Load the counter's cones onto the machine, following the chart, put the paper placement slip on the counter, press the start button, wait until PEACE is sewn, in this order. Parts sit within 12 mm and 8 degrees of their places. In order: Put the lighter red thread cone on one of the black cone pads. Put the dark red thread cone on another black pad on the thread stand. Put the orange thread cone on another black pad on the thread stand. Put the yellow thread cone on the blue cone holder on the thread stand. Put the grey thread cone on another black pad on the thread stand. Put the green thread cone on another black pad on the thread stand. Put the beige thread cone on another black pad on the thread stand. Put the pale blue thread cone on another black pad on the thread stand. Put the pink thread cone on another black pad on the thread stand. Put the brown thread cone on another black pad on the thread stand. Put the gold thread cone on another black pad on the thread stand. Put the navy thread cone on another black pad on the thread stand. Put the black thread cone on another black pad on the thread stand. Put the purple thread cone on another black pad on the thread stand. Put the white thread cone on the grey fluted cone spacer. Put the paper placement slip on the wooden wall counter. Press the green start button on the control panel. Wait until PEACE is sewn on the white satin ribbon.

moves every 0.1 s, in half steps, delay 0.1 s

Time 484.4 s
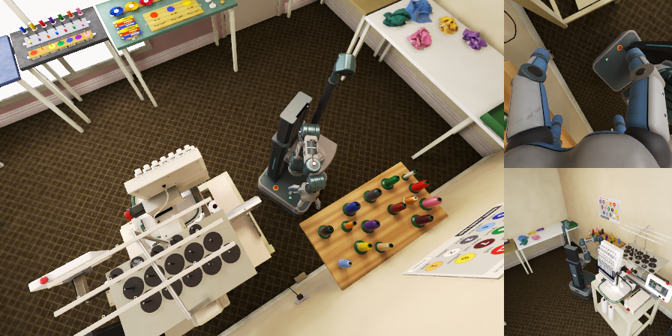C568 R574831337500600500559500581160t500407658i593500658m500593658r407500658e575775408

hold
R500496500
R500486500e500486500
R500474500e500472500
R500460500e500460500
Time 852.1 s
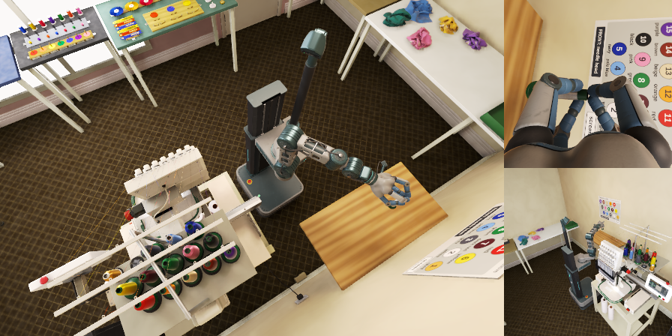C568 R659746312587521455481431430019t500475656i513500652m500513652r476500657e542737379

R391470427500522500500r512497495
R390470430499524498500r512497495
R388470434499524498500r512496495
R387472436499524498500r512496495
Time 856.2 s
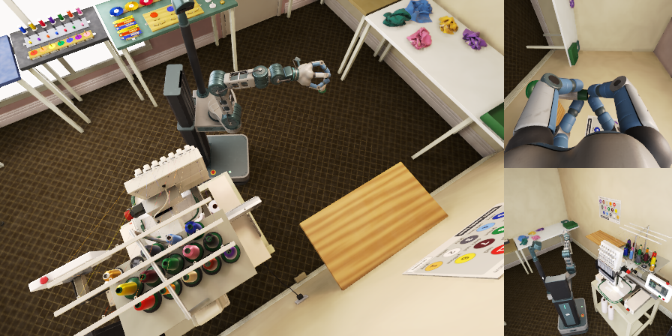C568 R588731469597518518525431433018t500475656i513500652m500513652r476500657e455737456

Rt501508497r512495495 B433494574
Rt501508497r511495495 B435495572
Rt501508497r511495495 B437495569
R500500497t501507497r512495495 B440495566
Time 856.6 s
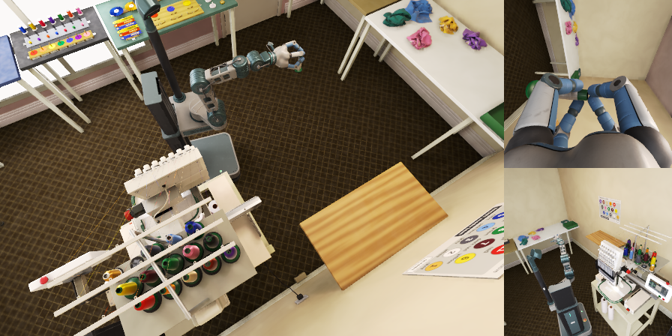C568 R558732503590518541541431441018t500475656i513500652m500513652r476500657e432737458

Rt501507497r512495495 B444496563
Rt501507497r512495495 B448496557
Rt501507497r512495495 B451497552
Rt501507497r512495495 B455497547
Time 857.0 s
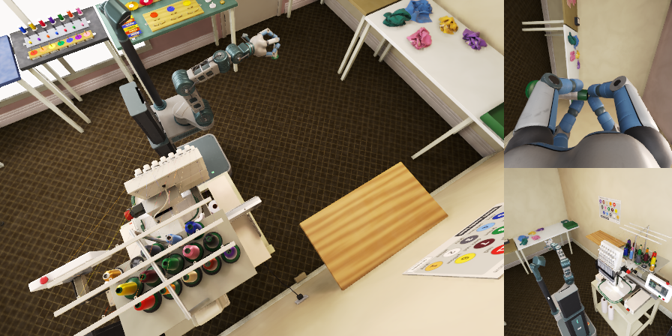C568 R527732525579518558552431450018t500475656i513500652m500513652r476500657e413737455

R501500497t501507497r511495495 B460497542
Rt501507497r511495495 B465498536
Rt501507497r511495495 B469498528
Rt501507497r512495495 B474499523
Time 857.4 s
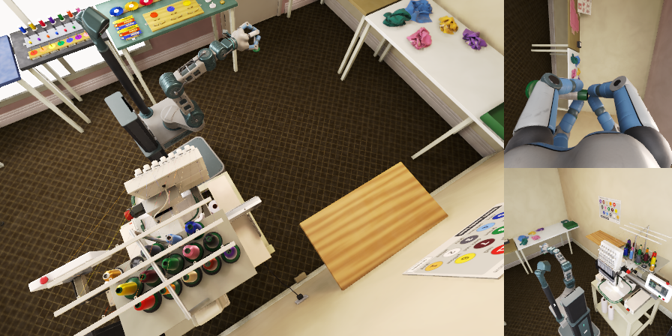C568 R502732537570518570559431459018t500475656i513500652m500513652r476500657e400737451

R500500500t501507497r512495495 B479499518
R504500499t501507497r511495495 B484499512
Rt501507497r511495495 B490499508
Rt501507497r511495495 B495499503
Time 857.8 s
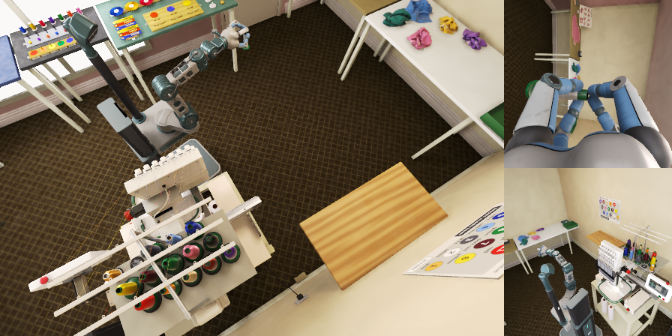C568 R488732540565518574562431463018t500475656i513500652m500513652r476500657e393737447

Rt501507497r511495495
R501502502t501507497r511495495
Rt501507497r511495495
Rt501507497r511495495
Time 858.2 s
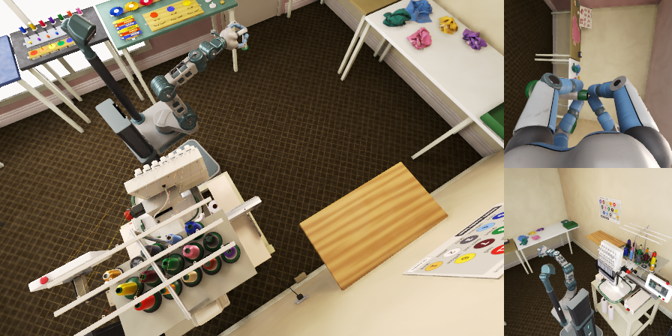C568 R488732539564518574562431463018t500475656i513500652m500513652r476500657e392737446

R500500500500502500500t501507497r511495495
Rt501507497r511495495
Rt501507497r511495495
Rt501507497r511495495
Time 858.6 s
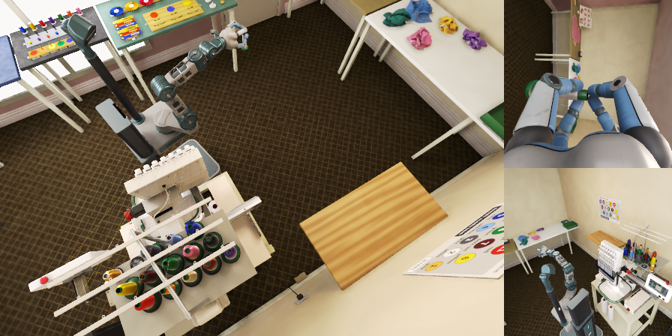C568 R487732539565518574562431463018t500475656i513500652m500513652r476500657e392737447

Rt501507497r512495495
Rt501507497r512495495
Rt501507497r511495495 B499500500
Rt501507497r511495495 B495500499
Rt501507497r511495495 B489500496
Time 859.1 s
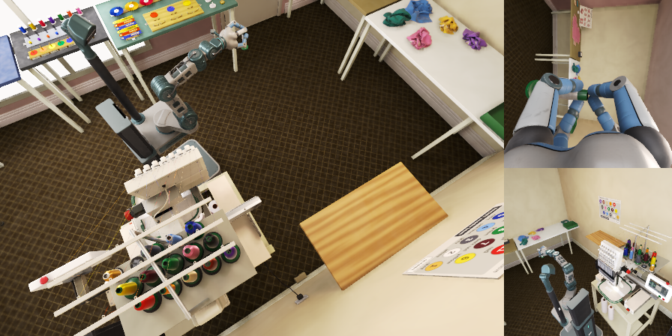C568 R487732540565518574562431463018t500476656i513500652m500513652r476500657e391737447

Rt501507497r511495495 B481500492
Rt501507497r512495495 B473500487
Rt501507497r512495495 B465501483
Rt501507497r511495495 B458502479
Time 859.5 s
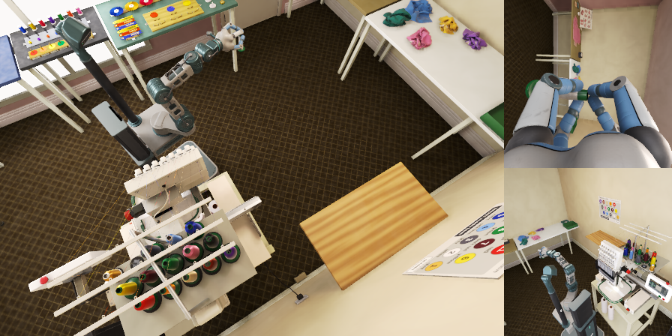C568 R481732535564518574562431463018t500476656i513500652m500513652r476500657e386737441

Rt501507497r511495495 B453502479
Rt501507497r511495495 B447502480
Rt501507497r512495495 B442502480
Rt501507497r512495495 B438503480
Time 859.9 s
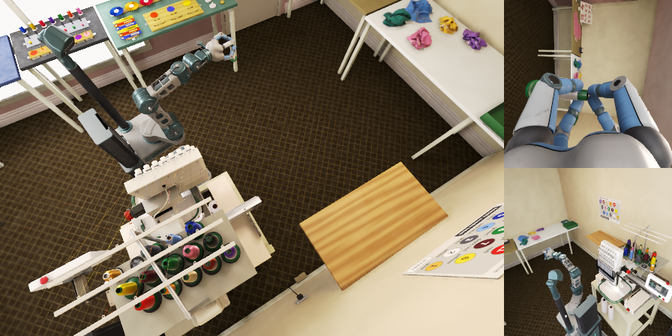C568 R470732515568518571560431460018t500476656i513500652m500513652r476500657e370737426

Rt501507497r512495495 B435503480
Rt501507497r511495495 B432503481
Rt501507497r511495495 B431503483
Rt501507497r511495495 B430503483
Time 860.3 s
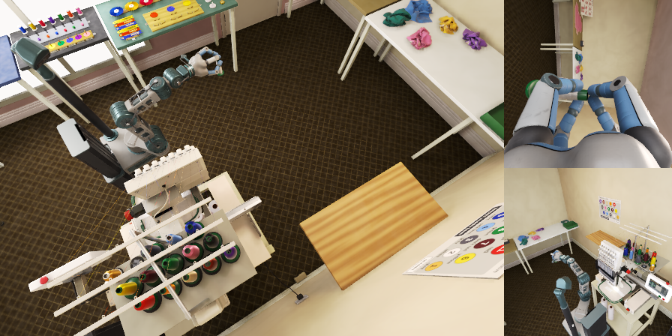C568 R452732488572518567558431457018t500476656i513500652m500513652r476500657e347737405

Rt501507497r512495495 B430503485
Rt501507497r512495495 B431503486
Rt501507497r512495495 B433502487
Rt501507497r511495495 B436502488
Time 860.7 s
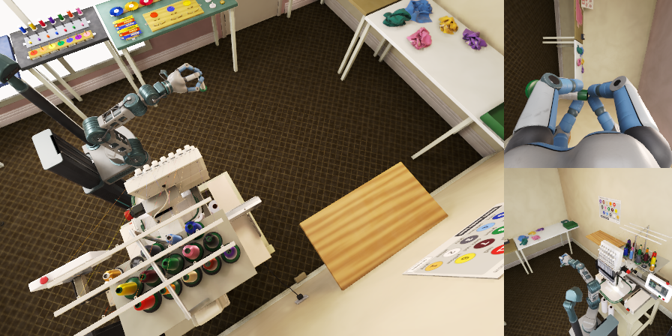C568 R431732461576518563555431453018t500476656i513500652m500513652r476500657e322737385

Rt501507497r511495495 B439502488
Rt501507497r512495495 B444502488
Rt501507497r512495495 B449502490
Rt501507497r512495495 B455501492
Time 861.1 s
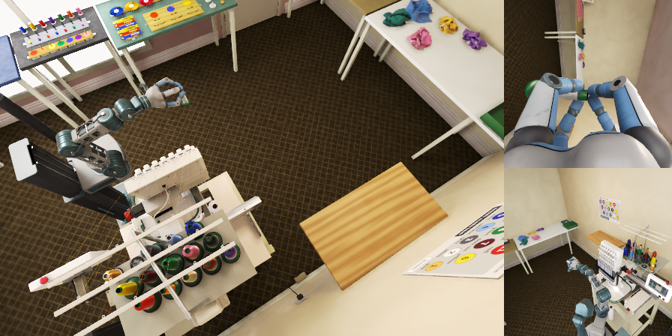C568 R410732440578518560553431451018t500476656i513500652m500513652r476500657e298737368

Rt501507497r511495495 B461501494
Rt501507497r511495495 B468501494
Rt501507497r512495495 B475501496
Rt501507497r512495495 B483501499
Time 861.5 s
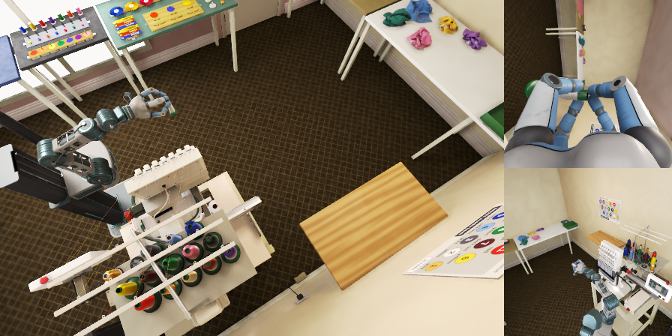C568 R397732426580518557551431449018t500476656i513500652m500513652r476500657e282737358

Rt501507497r512495495 B491501501
Rt501507497r511495495
Rt501507497r511495495
Rt501507497r512495495
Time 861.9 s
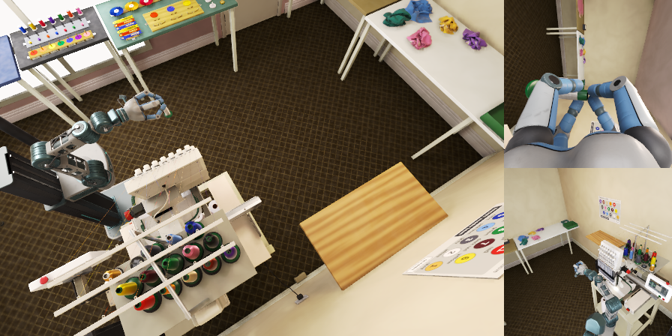C568 R393732424580518557551431449018t500476656i513500652m500513652r476500657e278737356

Rt501507497r512495495
Rt501507497r512495495
Rt501507497r512495495
Rt501507497r512495495
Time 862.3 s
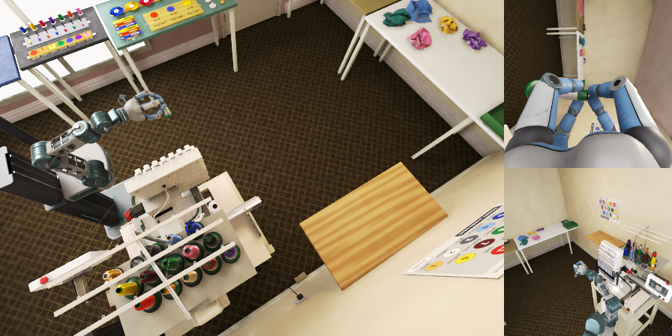C568 R393732424580518557551431449018t500476656i513500652m500513652r476500657e278737356

Rt501507497r512495495
Rt501507497r512495495
Rt501507497r512495495
R499500498t501507497r512495495 B500500500
R496496486498502501500t501507497r512495495
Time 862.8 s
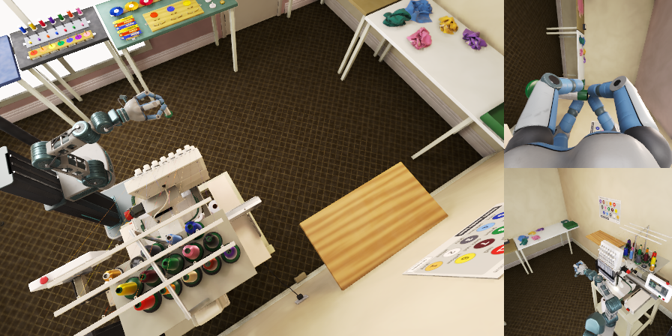C568 R393732424580518557551431449018t500476656i513500652m500513652r476500657e278737356

R493490469498506504500t501507497r512495495
R485482444497512506500t501507497r512495495
R481476423497516506500t501507497r512495495
R476472400495520507500t501507497r512495495
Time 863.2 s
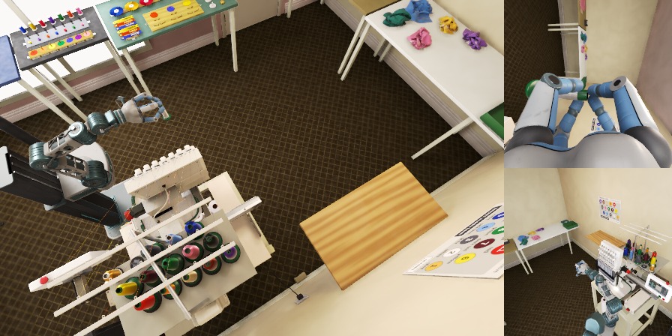C568 R392730417582520553551431448018t500476656i513500652m500513652r476500657e275738354

R473470383495524507500r512495495
R468470375498528508500r512495495
R466470374498530508500r512495495
R464472375497532506500r512495495
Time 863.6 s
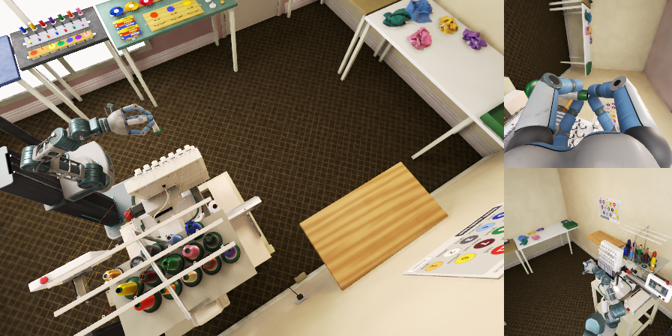C568 R386724393589526538545432442018t500476656i513500652m500513652r476500657e267739351

R464474375499534505500r512495495
R462476376499536505500r512495495
R461476374499538505500r512495495
R466476374500538504500r512495495
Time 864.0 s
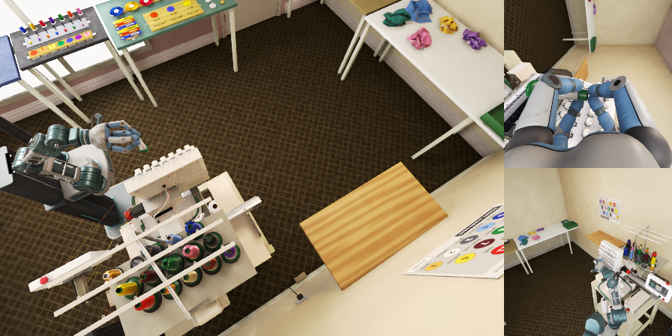C568 R378719366594530516533433433018t500476656i513500652m500513652r476500657e259741351

R470478374500538504500r512495495
R477482374499538503500r512495495
R485484379499538503500r512495495
R493486386500536500500r512495495
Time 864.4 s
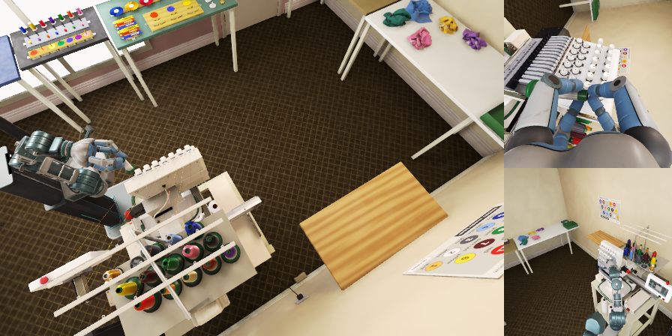C568 R372714339594533490515434427018t500476656i513500652m500513652r476500657e257741353

R501488391500532500500r512495495
R508490384499532498500r512495495
R513490376500534496500r512495495
R521492374499534494500r512495495
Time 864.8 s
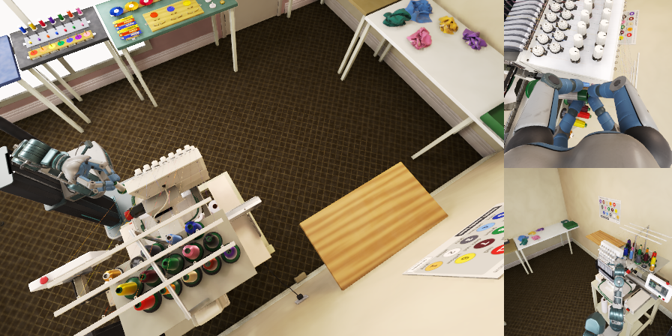C568 R371712315589533468498434425018t500476656i513500652m500513652r476500657e263739354

R526496371496532493500r512495495
R531498371495530491500r512495495
R535500370495528491500r512495495
R538502371492526491500r512495495
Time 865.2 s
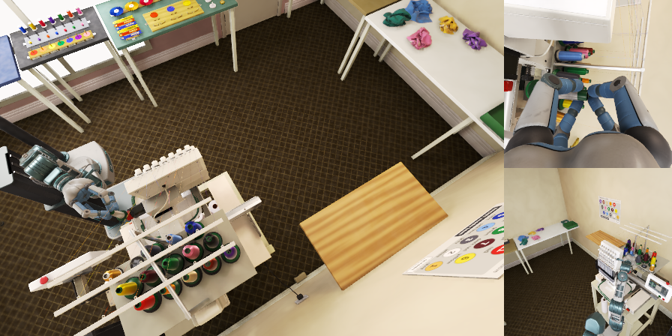C568 R375710287581529449478434428018t500476656i513500652m500513652r476500657e275737350

R537504374492524491500r512495495
R533506386492522491500r512495495
R528506402490518492500r512495495
R523506429490512492500r512495495
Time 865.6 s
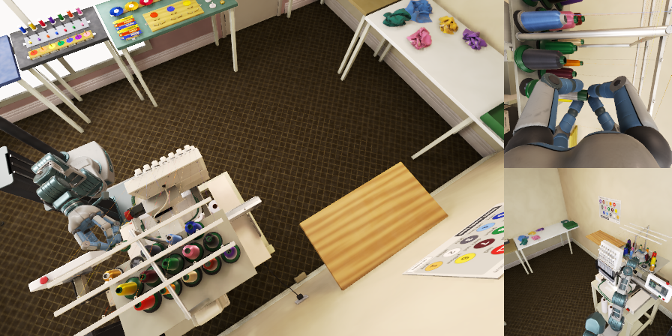C568 R382711260572522434463433436018t500476656i513500652m500513652r476500657e290738341

R516504451493508492500r512495495
R506502475r512495495
R504500495499502498500r512495495
Rr512495495
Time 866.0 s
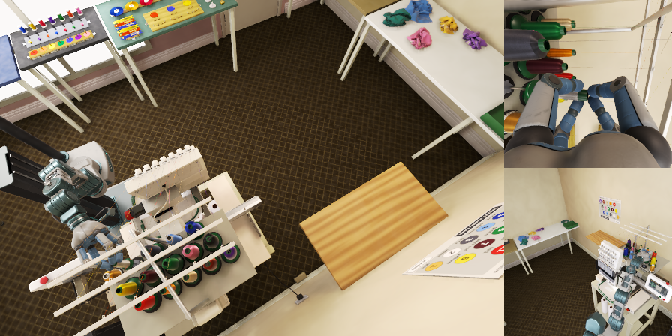C568 R385712248568517429456432442018t500476656i513500652m500513652r476500657e295739336

Rr512495495
Rr512495495
R501502502r512495495
R503506505498500501500r512495495
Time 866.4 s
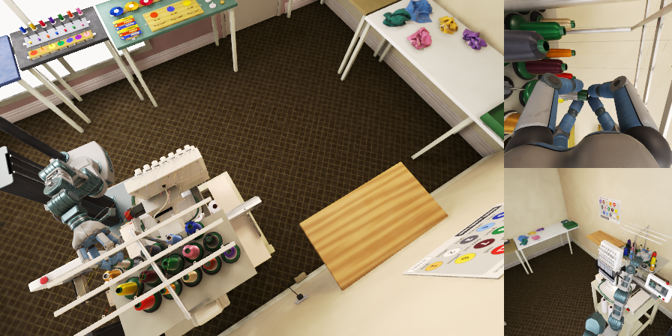C568 R385712249568516428455432442018t500476656i513500652m500513652r476500657e296739336

R504514507r512495495
R502520503r512495495
R500524500r512495495
R499530498r512495495
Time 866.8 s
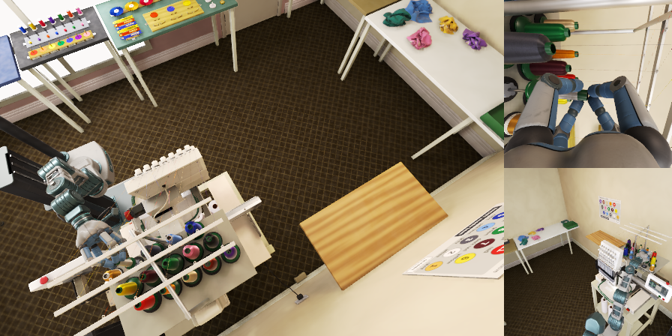C568 R386715249568516428456431443018t500476656i513500652m500513652r476500657e294739338

R500536500r512495495
R499540503r512495495
R498538501r512495495e481496504
R500526500r512495495e486498499
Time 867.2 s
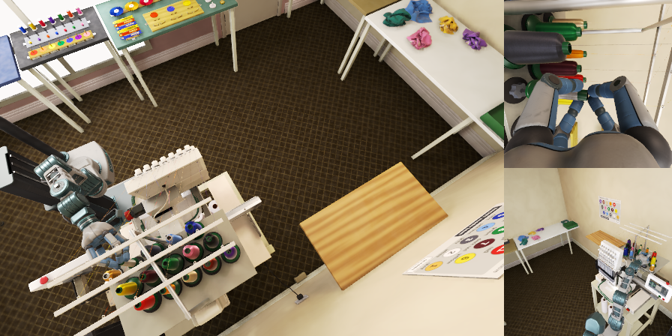C568 R386723250568516428456431443018t500476656i513500652m500513652r476500657e291738340

R499520498r512495495
R501520502t501507498r512495495
R501520502t501507498r512495495
R500514500r512495495
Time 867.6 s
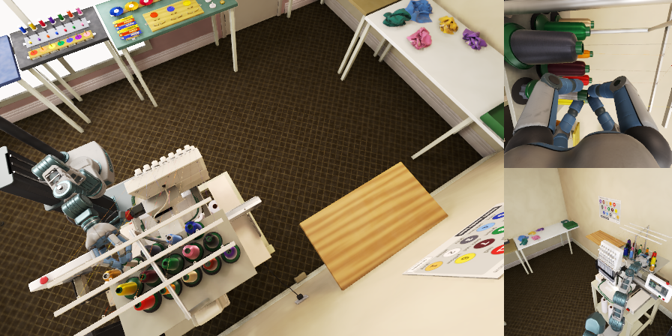C568 R386728250568516428456431443018t500475656i513500652m500513652r476500657e289737340

Rt501507497r512495495
R500506500t501507497r511495495
Rt501507497r511495495
Rt501507497r511495495
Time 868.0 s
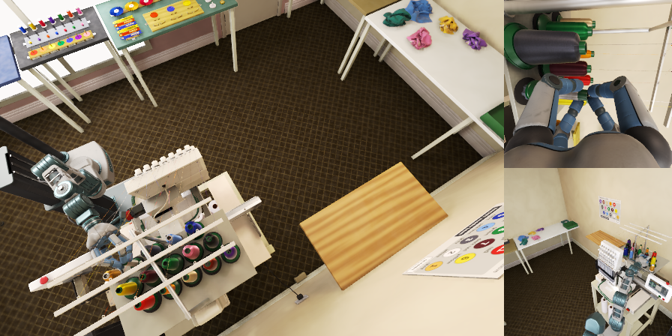C568 R386729250568516428455431443018t500476656i513500652m500513652r476500657e288737340

Rt501507497r511495495
Rt501505498r509497496
Rt500502499r504498499
Rt500499500i501500500m500501500r499500500
Rt500497500i503500500m500503500r497500500
Rt500495500i505500501m500505501r495500500
Rt500493500i514500503m500513503r494500500
Rt500493501i518500505m500517505r494500500
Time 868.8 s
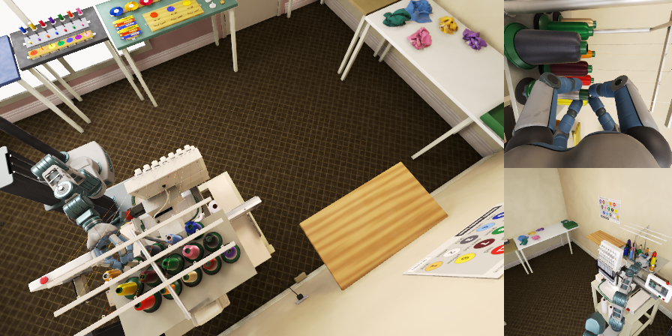C568 R386729249568516428456431443024t500472657i515500652m500515652r472500657e288737340

Rt500497501i514500504m500514504r497500500
hold
Rt500501500m500503501
Rt500501500
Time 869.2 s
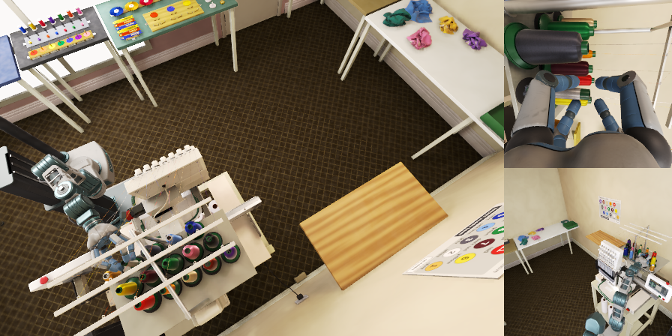C568 R386729249568516428456431442045t500467658i531500657m500531657r467500657e288737340

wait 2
R500486500
R500472500
R498458501
R497452506
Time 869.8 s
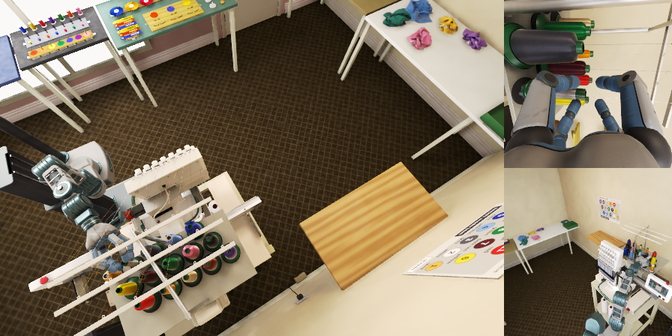C568 R386727249568516428456431442045t500468658i532500657m500532657r467500657e289737340

R483468526503498501500
R468492551506494506500
R448506577508492509500
R436510596511490510500
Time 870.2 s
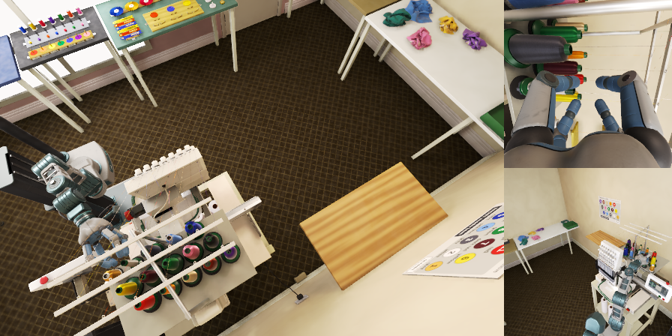C568 R383721255569519430458432440045t500468658i532500657m500532657r467500657e287737342

R433516607512488512500
R431518612513488514500t500496500i504500500m500504500r497500500
R435524615513490514500
R441530616512492512500t500497500
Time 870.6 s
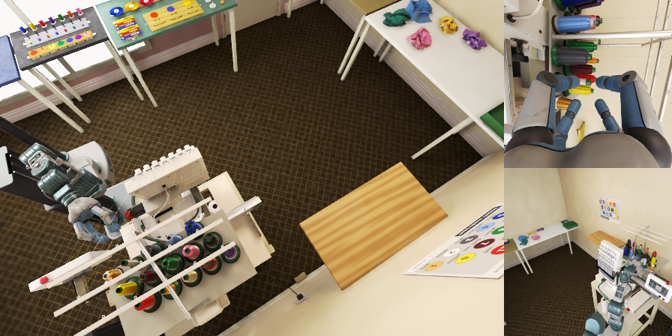C568 R369724276572529437468433433046t500467658i532500657m500532657r467500657e270737355

R449538618509494511500
R455546617509494511500r499500500
R467556614508498509500
R478562608508502509500
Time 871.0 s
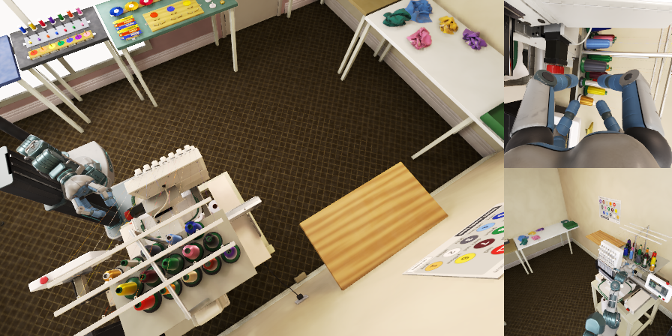C568 R358732301573537443476435427053t500464658i536500657m500536657r465500657e257745369

R491566600507504508500e487530568
R500568591506506506500
R509572583506508506500
R517576580507510508500
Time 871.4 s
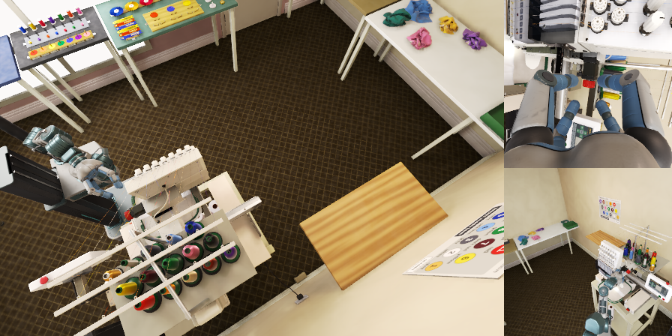C568 R355745322571542443477437425053t500464658i536500657m500536657r464500657e253752383

R527582577507512508500
R533586569506516506500
R538590561504518507500
R543594554503518505500
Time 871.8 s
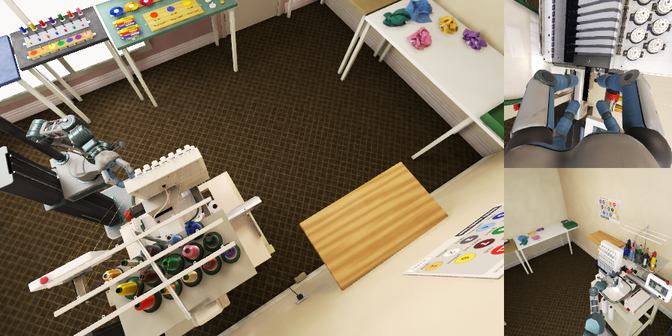C568 R360762338563548439473440425053t500464658i536500657m500536657r464500657e254748392

R545598545504518502500
R546600538504518502500
R543600530501516502500
R539598523500514500500
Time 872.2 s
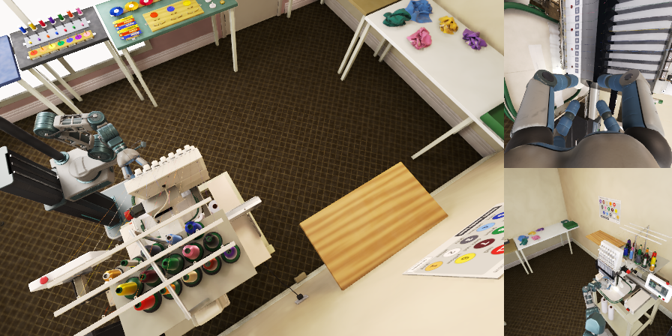C568 R368783347553551432465441428053t500464658i536500657m500536657r464500657e268740396

R532594516502510499500
R525584511502508499500
R517564509500504500500
R510544506
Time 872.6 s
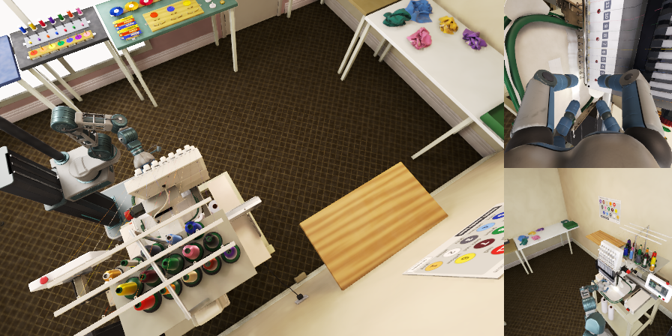C568 R375802351547551428458441431053t500464658i536500657m500536657r464500657e287737401

R504522502500500500500
hold
R500500500
hold
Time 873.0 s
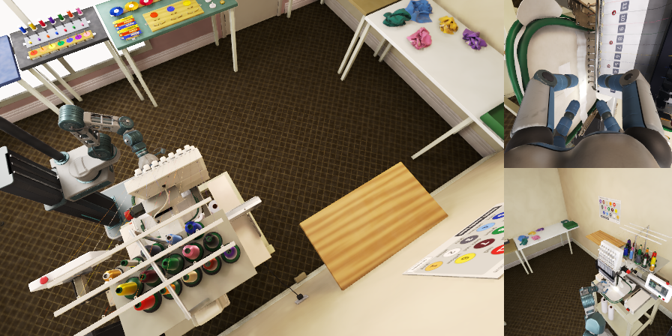C568 R377808352547550427458440432053t500464658i536500657m500536657r464500657e293737403

hold
R510524482
R519546466499502498500
R523548461
R518536468502500499500
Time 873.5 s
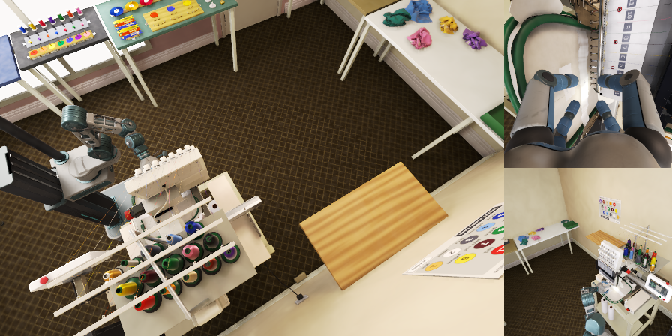C568 R379813348546550427457440432053t500464658i536500657m500536657r464500657e299737402

R509524481509500504500
R505520488517500509500
R505518493520498511500
R504518495519498512500t500501500i501500500
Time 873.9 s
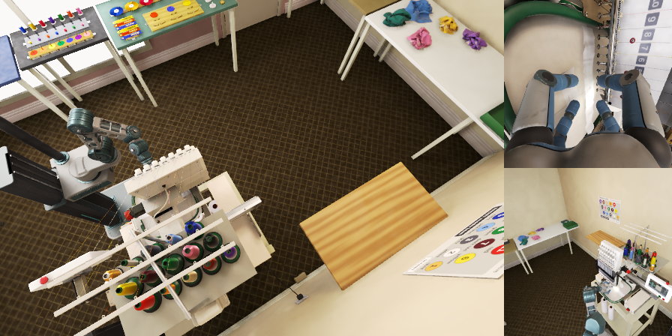C568 R381819343544555430458443429053t500464658i536500657m500536657r464500657e303738398

R503512498515498510500t500504499i495500499m500495499r506500499
R500508500511500507500t500508498i489500497m500489497r511500497
R498504501510500506500t500511496i484500495m500485495r516500495
R500502500507500505500t500509497i487500496m500487496
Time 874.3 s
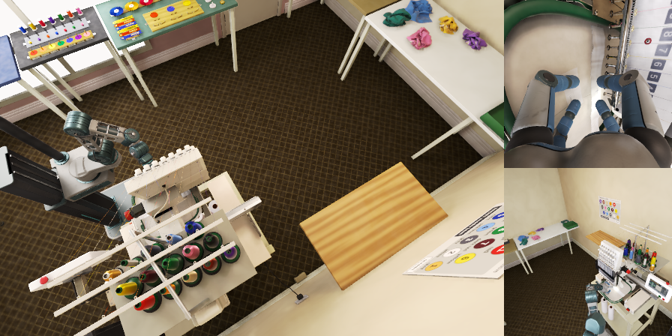C568 R382822343541565436463448423048t500466657i534500657m500534657r467500657e302737395

R502502499507500505500t500507498i491500497m500490497r509500497
R500504500507500505500i494500499r506500499
R500502500506500503500t500503500m500496499r504500499
R500502500506500503500t500496504i506500505m500506505r494500505
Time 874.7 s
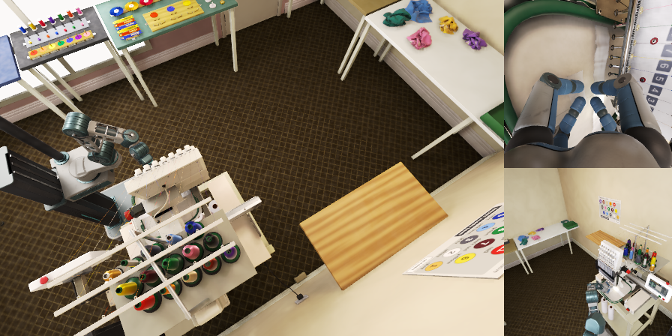C568 R382823343538571441465452420021t500478654i519500652m500518652r482500652e301737393

R498502501507500505500t500494504i510500505m500510506r490500505
R498504501507500505500t500497502i504500503m500505503r496500503
R500504500507500505500t500502501i500500502m500500502r499500502
R501504502507498505500t500502499i497500499m500497499r502500499
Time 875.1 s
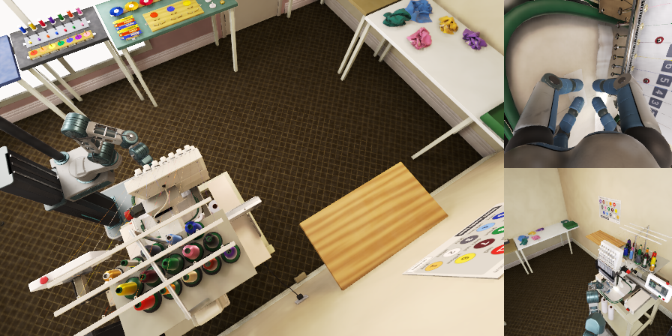C568 R381824343536575444466455418030t500475657i525500656m500524657r477500656e301737392

R499502503507498505500t500505498i492500497m500491497r508500497
R498502501507500505500t500509496i486500494m500486494r514500494
R498504501509500504500r512500495
R500502500507500505500
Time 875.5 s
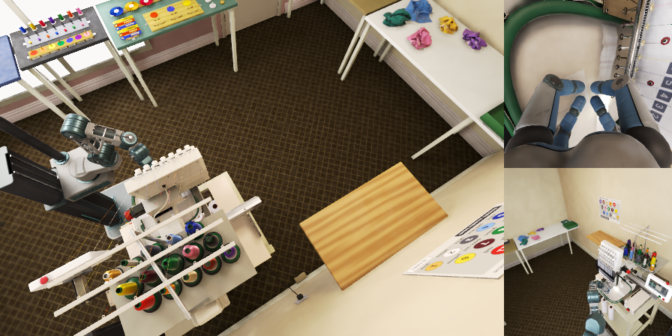C568 R381824344534579449468458415017t500481655i517500654m500517654r484500654e301737391

R500502500507500505500t500502500r504500499
R501502502507500505500t500496504i506500505m500505505r494500505
R500502500506500503500r494500505
R498502501506500503500t500498504i504500505r496500505
